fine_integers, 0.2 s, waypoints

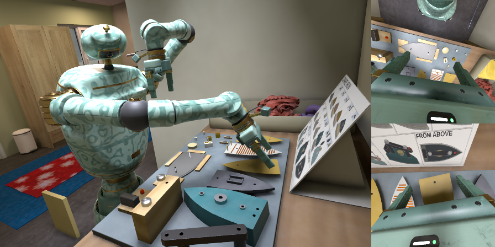R 731 11 873, 55 11 -83, 19 -98 -1, 110. L 348 21 1094, 0 0 -100, 0 100 0, 110. Base. Camera 824 -659 1226, -48 82 -31, 88 46 -13
73133,1119,87330,-29312,-2823,-8996,11000,34841,2083,109439,10,-31409,-9,11000,0,0,0

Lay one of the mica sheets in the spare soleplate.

73237,1014,86940,-29268,-2792,-9047,11000,34829,2044,109438,11,-31414,-5,11000,-8,17,5
